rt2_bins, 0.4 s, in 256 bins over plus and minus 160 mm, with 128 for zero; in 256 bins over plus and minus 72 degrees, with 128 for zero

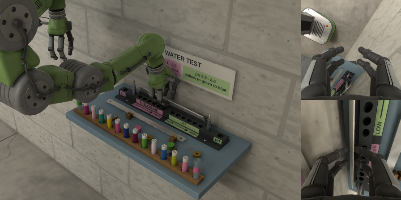R 659 -155 55, 36 0 -93, -93 0 -36, 14, tips 18 -15 147, 18 15 147, -18 15 146, -18 -15 146. L 508 240 156, 0 0 -100, 87 49 0, 34, tips 18 26 147, 18 -25 146, -18 -25 146, -18 25 147. Base. Camera -230 -861 770, 63 56 -54, 66 -75 1

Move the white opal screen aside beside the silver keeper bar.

0 128 128 128 128 128 128 246 128 132 128 128 124 128 128 125 128 128 132 128 128 128 128 128 128 128 186 128 128 128 128 128 128 128 128 128 128 128 128 128 128 128
